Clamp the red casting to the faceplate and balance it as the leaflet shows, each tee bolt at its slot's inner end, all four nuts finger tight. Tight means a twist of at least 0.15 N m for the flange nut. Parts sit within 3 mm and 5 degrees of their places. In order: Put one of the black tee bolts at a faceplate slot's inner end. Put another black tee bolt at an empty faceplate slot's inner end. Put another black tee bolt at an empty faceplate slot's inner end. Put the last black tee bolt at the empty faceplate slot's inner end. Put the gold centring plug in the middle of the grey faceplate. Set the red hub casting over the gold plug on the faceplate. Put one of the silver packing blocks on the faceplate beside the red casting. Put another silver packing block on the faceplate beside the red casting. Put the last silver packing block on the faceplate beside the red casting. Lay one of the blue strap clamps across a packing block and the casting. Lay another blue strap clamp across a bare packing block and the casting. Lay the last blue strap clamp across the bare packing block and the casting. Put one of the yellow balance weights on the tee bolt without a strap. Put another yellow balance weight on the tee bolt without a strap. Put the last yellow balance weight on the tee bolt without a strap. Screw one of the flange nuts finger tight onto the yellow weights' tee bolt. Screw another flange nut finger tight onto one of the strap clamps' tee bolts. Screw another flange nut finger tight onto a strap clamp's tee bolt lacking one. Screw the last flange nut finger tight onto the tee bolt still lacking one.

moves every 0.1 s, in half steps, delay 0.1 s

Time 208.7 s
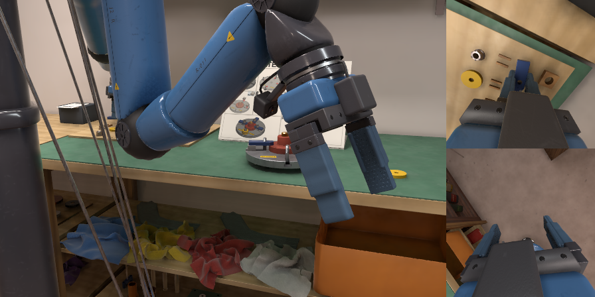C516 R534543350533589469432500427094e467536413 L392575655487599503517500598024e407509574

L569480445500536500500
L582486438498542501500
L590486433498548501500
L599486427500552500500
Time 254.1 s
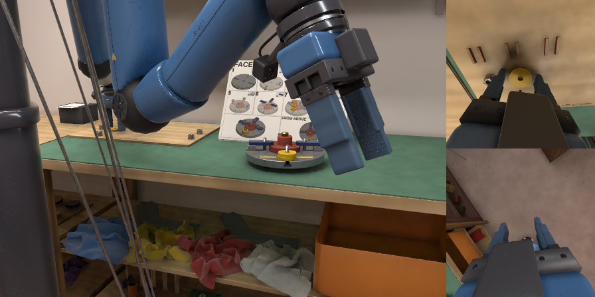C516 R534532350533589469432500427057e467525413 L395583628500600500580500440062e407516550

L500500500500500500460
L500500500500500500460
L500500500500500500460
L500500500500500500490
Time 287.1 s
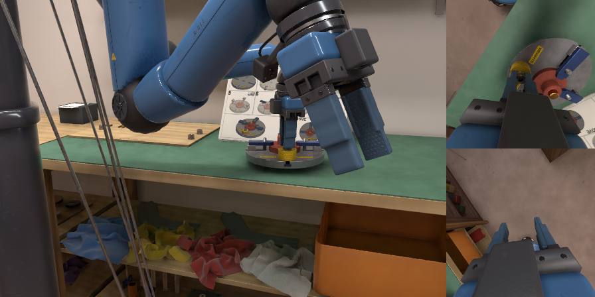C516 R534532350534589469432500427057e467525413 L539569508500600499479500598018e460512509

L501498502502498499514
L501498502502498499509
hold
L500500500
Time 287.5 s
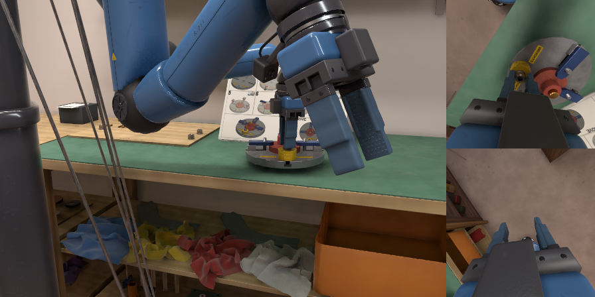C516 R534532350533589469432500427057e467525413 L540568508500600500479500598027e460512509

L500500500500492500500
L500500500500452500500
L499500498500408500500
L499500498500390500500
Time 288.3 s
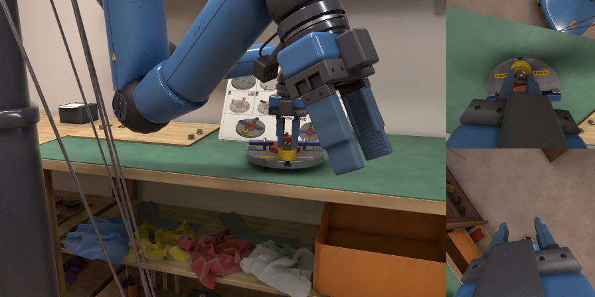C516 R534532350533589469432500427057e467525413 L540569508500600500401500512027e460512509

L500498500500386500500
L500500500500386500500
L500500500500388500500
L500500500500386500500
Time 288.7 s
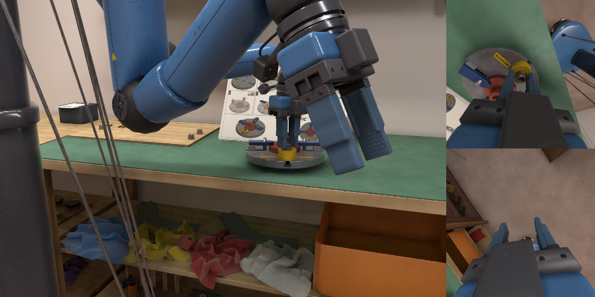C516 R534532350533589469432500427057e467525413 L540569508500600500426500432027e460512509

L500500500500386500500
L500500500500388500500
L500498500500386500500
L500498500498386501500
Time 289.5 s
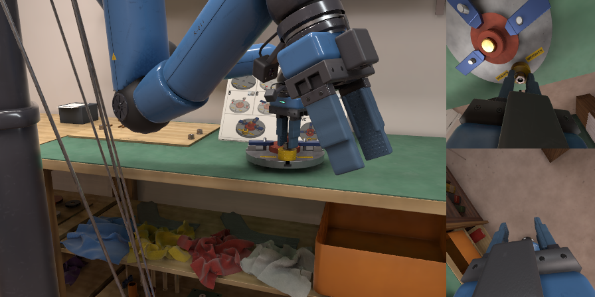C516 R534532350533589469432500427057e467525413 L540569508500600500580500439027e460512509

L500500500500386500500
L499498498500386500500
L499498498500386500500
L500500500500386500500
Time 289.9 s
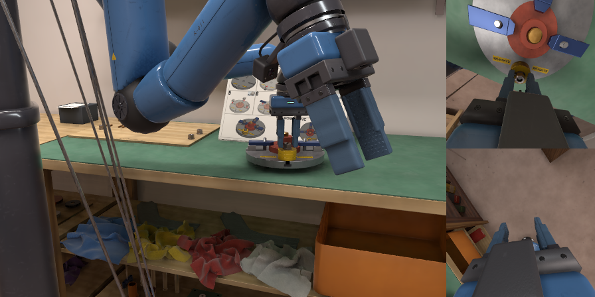C516 R534532350533589469432500427057e467525413 L540569508500600500597500522027e460512509

L500500500500394500473
L500500500500436500500
L500498500500478500500
hold
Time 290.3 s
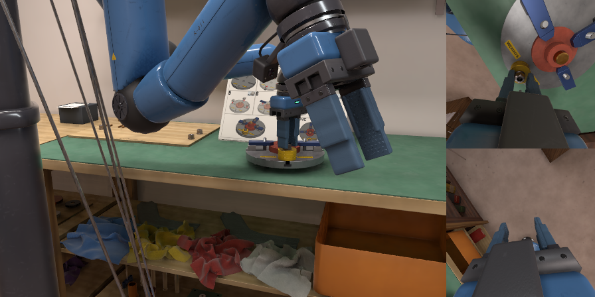C516 R534532350533589469432500427057e467525413 L540569508500600500574500567027e460512509

hold
hold
L500500500500508500500
L500500500500546500500
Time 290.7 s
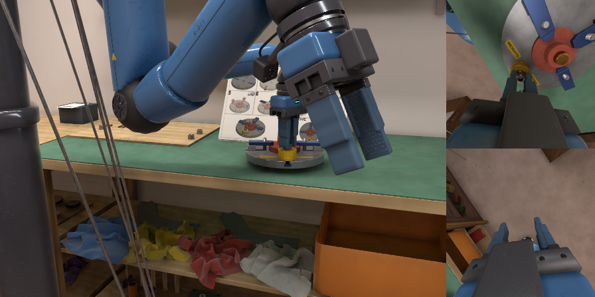C516 R534532350533589469432500427057e467525413 L540569508500600500576500565018e460512509

L500500500500584500500
L498500501500602500500
L499500503500606500500
L499500503500606500500
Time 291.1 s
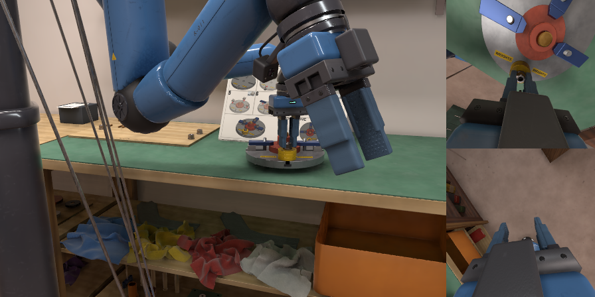C516 R534532350533589469432500427057e467525413 L540569507500600500600500499018e460512509

L501500502500604500500
L501500502502604499500
L501500502502606499500
L501500502502606499500
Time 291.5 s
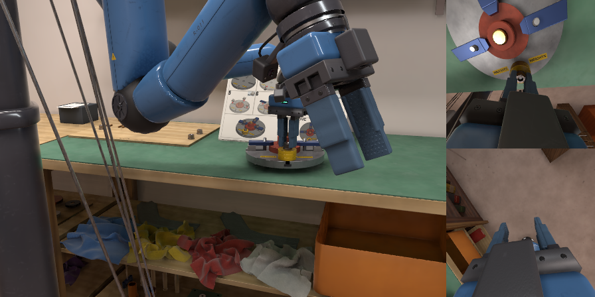C516 R534532350533589469432500427057e467525413 L540569507500600499569500427018e460512509

L501500502502604499500
L501500502502606499500
L501500502500606500500
L501500502500606500500
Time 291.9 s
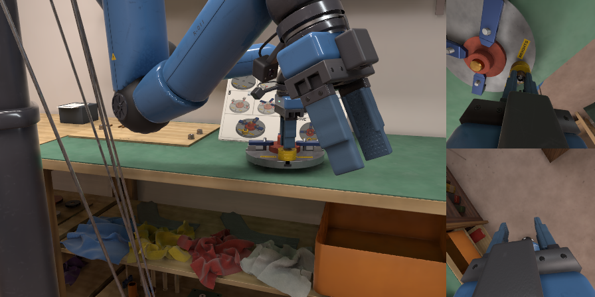C516 R534532350533589469432500427057e467525413 L540569507500600499495499400018e460512509

L501500502502606499500
L501500502502606499500
L501500502502604499500
L501500502502604499500
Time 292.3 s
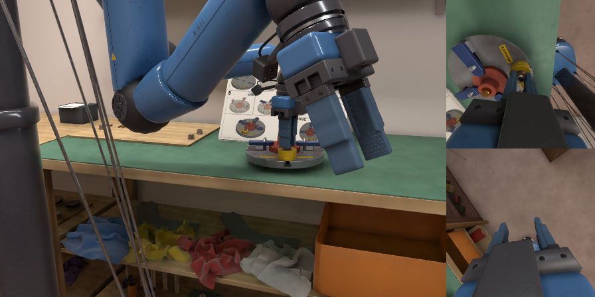C516 R534532350533589469432500427057e467525413 L539569508500600499425499434018e460512509

L501500502502606499500
L501500502502606499500
L501500502502598499500
L501500502500560500500
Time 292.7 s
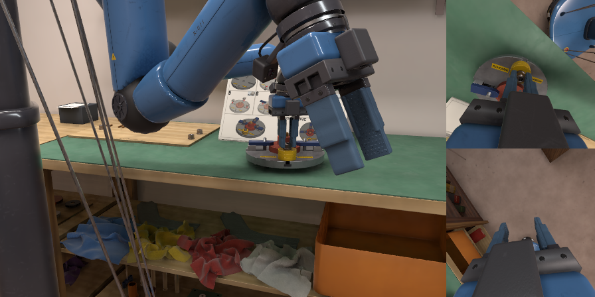C516 R534532350533589469432500427057e467525413 L539569508500600500400500507018e460512509

L501500502500520500500
hold
hold
L501500502502536499500
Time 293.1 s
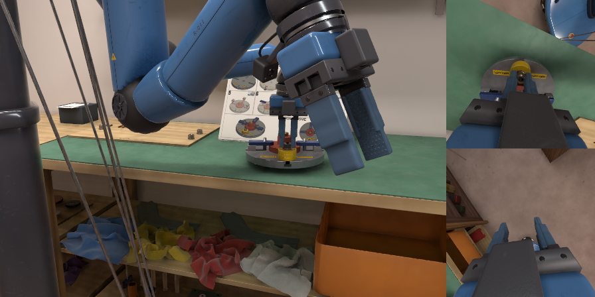C516 R534532350533589469432500427057e467525413 L539569508500600500401500515018e460512509

L501500502502572499500
L501500502500582500500
L501500502500578500500
L500500500500550500500
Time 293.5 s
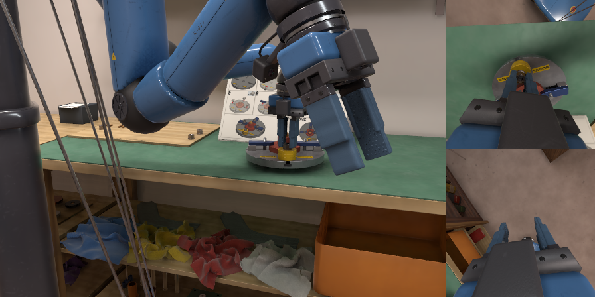C516 R534532350533589469432500427057e467525413 L540569508500600500424500565020e460512509

L499500498500520500500
hold
hold
L497500499500500500514
L497500499500500500508
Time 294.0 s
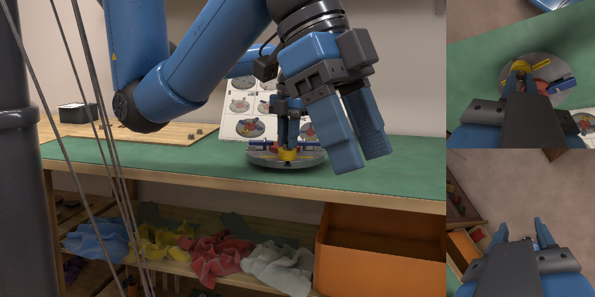C516 R534532350533589469432500427057e467525413 L540569508500600500429500570020e460512509

hold
hold
hold
L500498500
hold
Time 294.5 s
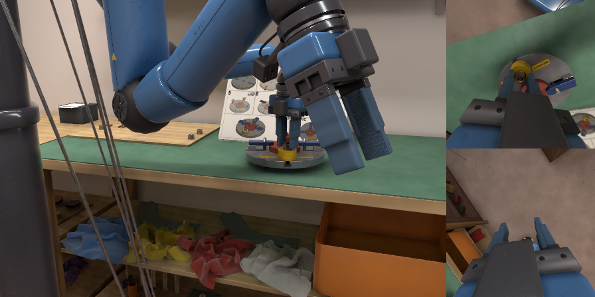C516 R534532350533589469432500427057e467525413 L539569508500600500429500571028e460512509

hold
hold
L500484500
L496466501500498500504
L487452511500490500500
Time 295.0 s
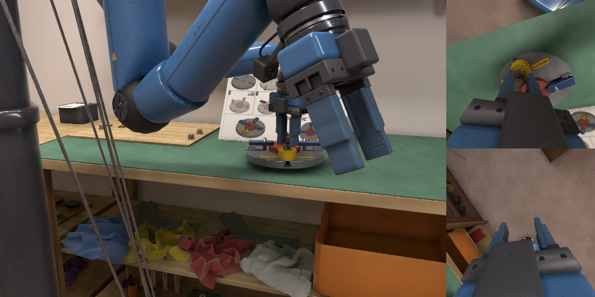C516 R534532350533589469432500427057e467525413 L539565508500600500429500570028e460512509

L473448525500478500500
L457466539500464500500
L445492552500450500500
L433506567498438501500
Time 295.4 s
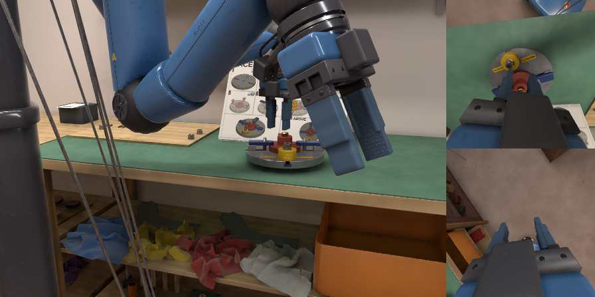C516 R534532350533589469432500427057e467525413 L531558516501600500413500549032e452516512

L426508576499430503500
L423510586501422502500
L421512593503414501500
L421514597501412502500
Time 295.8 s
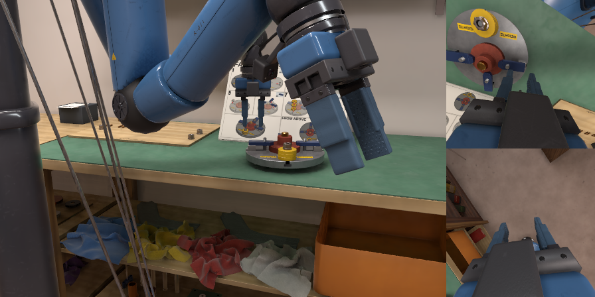C516 R534532350533589469432500427057e467525413 L514560535500600500400500492032e439521516

L424514600500412500500
L431516602500412500500
L434518605501412502500
L438520610501414502500
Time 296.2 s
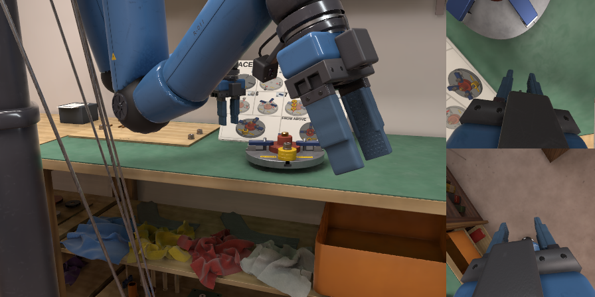C516 R534532350534589469432500427057e467525413 L498563557501600499428500431032e430523520

L443522613501414502500
L447524616501412502500
L450524619503414501500
L453524620503416501500
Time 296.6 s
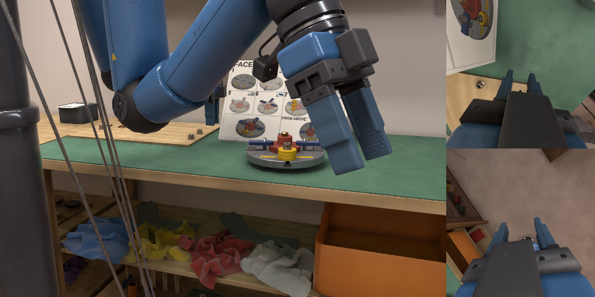C516 R534532350533589469432500427057e467525413 L486569583500600499486499401032e430522527

L457524616501420502500
L467520602501430502500
L475516584503446501500
L482512562503460501500
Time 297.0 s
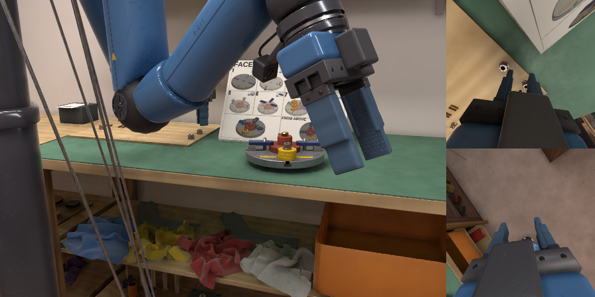C516 R534532350533589469432500427057e467525413 L478573605500600499538499408032e433518539

L488506543502472499500
L495502521502486499500
hold
L500500500
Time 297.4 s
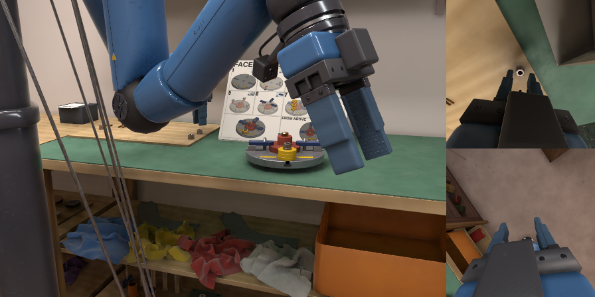C516 R534532350533589469432500427057e467525413 L477574610500600500550500413032e434516543

hold
hold
L500506500500502500500
L500514500
L500522500500502500500
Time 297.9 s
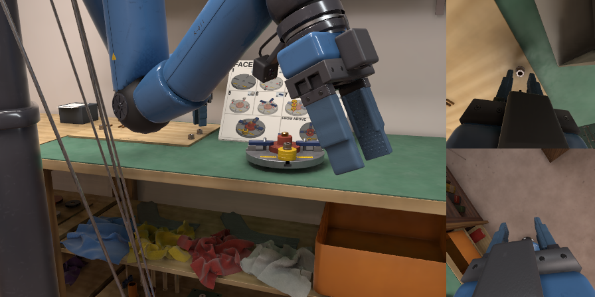C516 R534532350533589469432500427057e467525413 L477576610500600500549500413032e434516543

L498528501
L498524501500502500500
L500516500
hold
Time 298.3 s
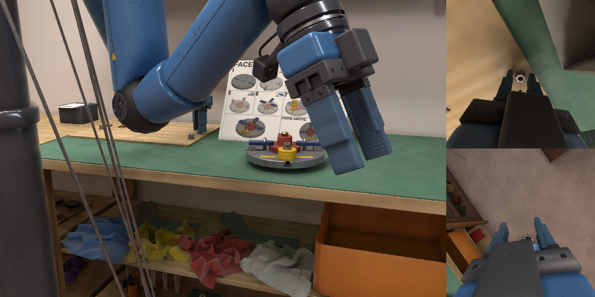C516 R534532350533589469432500427057e467525413 L476581610500600500548500412032e434516543

L499502498
L500500500500500500468
L500500500
hold
hold
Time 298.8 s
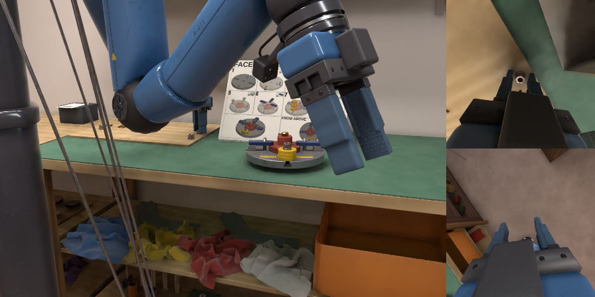C516 R534532350533589469432500427057e467525413 L476582610500600500548500412032e434516543

hold
hold
hold
hold
L501482497500498500500
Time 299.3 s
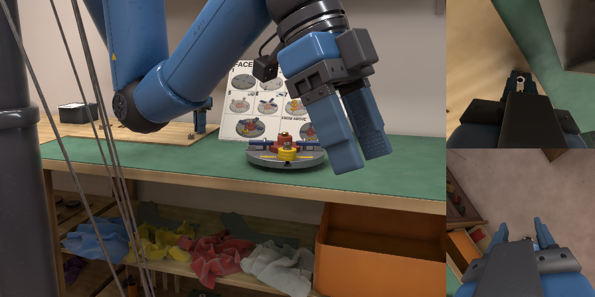C516 R534532350533589469432500427057e467525413 L476582610500600500548500412018e434516543

L504464492500496500500
L519454470500482500500
L532452443500466500500
L546458423500454500500
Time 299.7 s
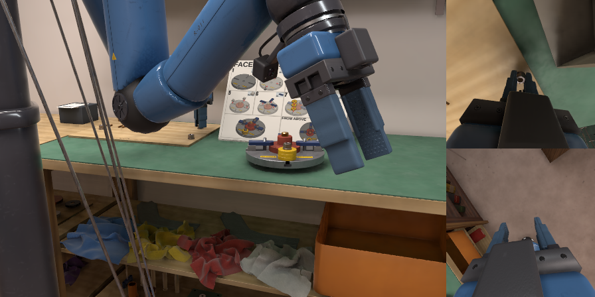C516 R534531350533589469432500427057e467525413 L479574606500600500557500418018e434518539

L558468408498446501500
L567472399498438501500
L574470394500430500500
L580470394499426498500
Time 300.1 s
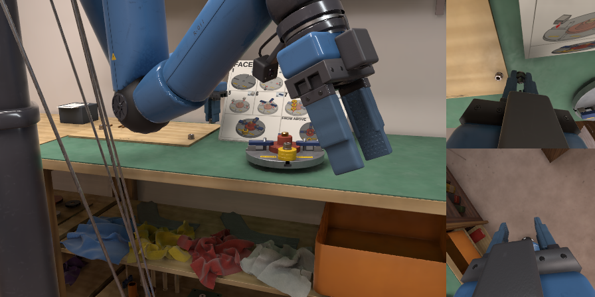C516 R534532350533589469432500427057e467525413 L493566585500600501587501450018e436520530

L583472395497426499500
L588472397497424499500
L593474400499422498500
L596476403499422498500
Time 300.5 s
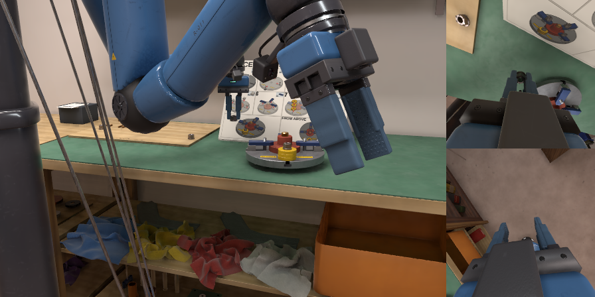C516 R534532350533589469432500427057e467525413 L511560562500600500600500505018e444518525

L600478406497422499500
L603480411497420499500
L606482416500422500500
L604482423500428500500
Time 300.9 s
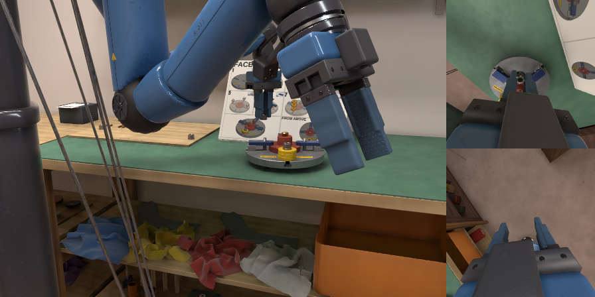C516 R534532350533589469432500427057e467525413 L533556542500600500579500561018e460511521

L597488434499434498500
L581508449499446498500
L559526463499462498500
L532534482499480498500
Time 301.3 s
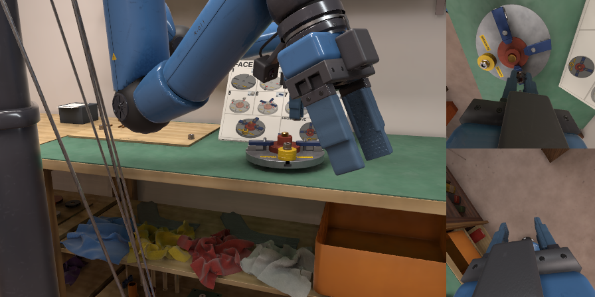C516 R534532350533589469432500427057e467525413 L552556528499600500545500589018e474500518

L511532496
L501522502501498497500
L501510502
L500504500
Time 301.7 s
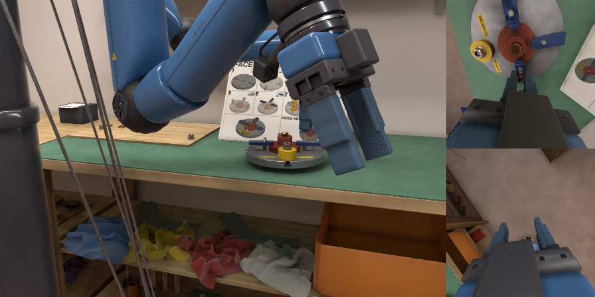C516 R534532350533589469432500427057e467525413 L555562527500600500539500592018e475500517

hold
hold
L500504500
L498510501
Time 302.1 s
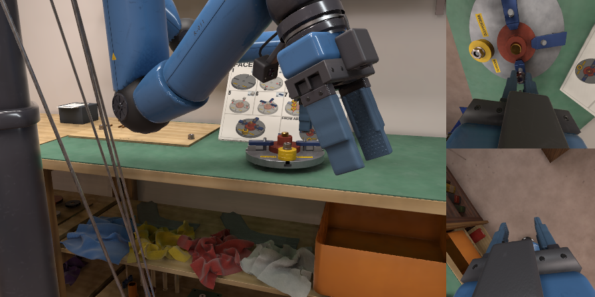C516 R534532350533589469432500427057e467525413 L555562527500600500539499592018e475499517

L498516501
L498520501498502501500
L500516500
L500512500
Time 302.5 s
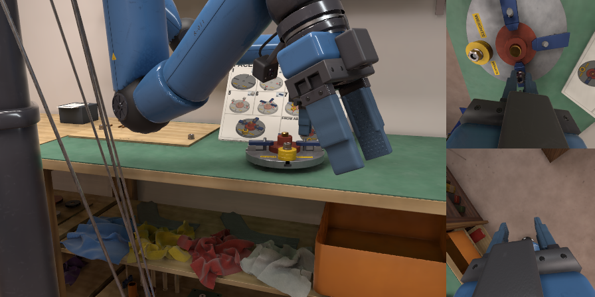C516 R534532350533589469432500427057e467525413 L555566527500600500540500592018e476499518

L500508500
L500506500
hold
L500500500
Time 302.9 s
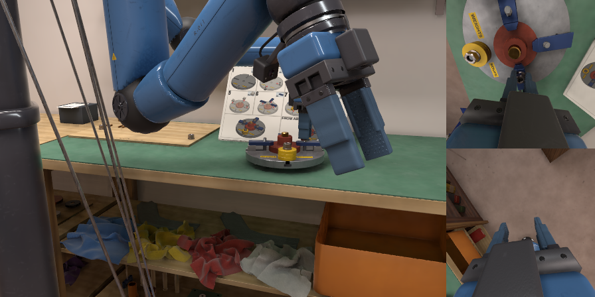C516 R534532350533589469432500427057e467525413 L555568527500600500540500592018e476499518

hold
hold
L500500500500546500500
L500498500500594500500
L500498500500608500500
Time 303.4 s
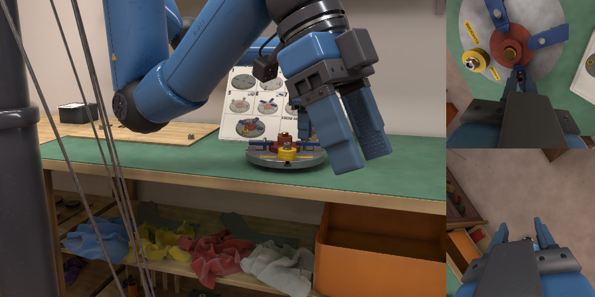C516 R534532350533589469432500427057e467525413 L555568527500600500569500572018e476499518

L500498500500610500500
L499498498500610500500
L499498498500610500500
L499498498500612500500
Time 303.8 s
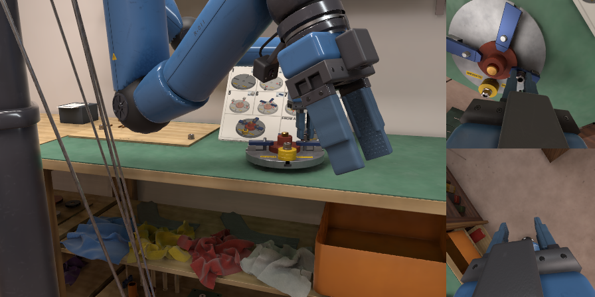C516 R534532350533589469432500427057e467525413 L555568527500600500600500497018e476499517

L497498499500612500500
L497500499498612501500
L498500501499610503500
L497500499501610502500
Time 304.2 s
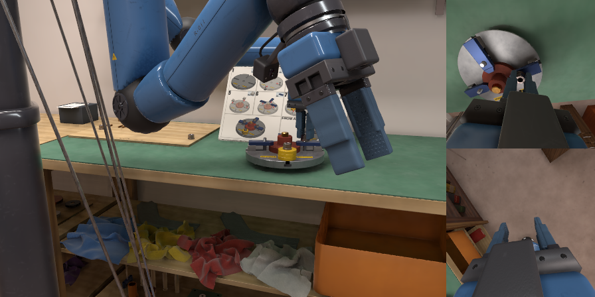C516 R534532350533589469432500427057e467525413 L555568527500600500563500423018e476499518

L497500499500612500500
L498498501500612500500
L498498501501610502500
L498498501501610502500
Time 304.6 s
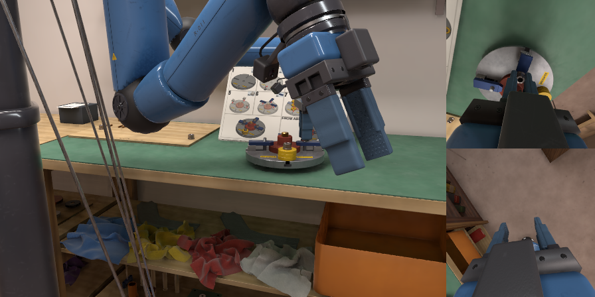C516 R534532350533589469432500427057e467525413 L555568527500600500483500401018e476499517

L498498501500610500500
L498498501500612500500
L498500501500612500500
L498500501502610499500
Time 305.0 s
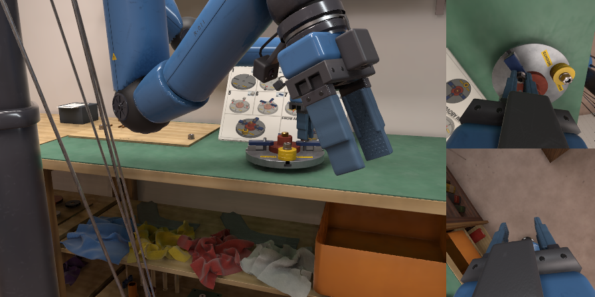C516 R534532350533589469432500427057e467525413 L555568527500600499415500448018e476499518

L498498501502610499500
L499498503503612501500
L499498503501612502500
L499498503500610500500
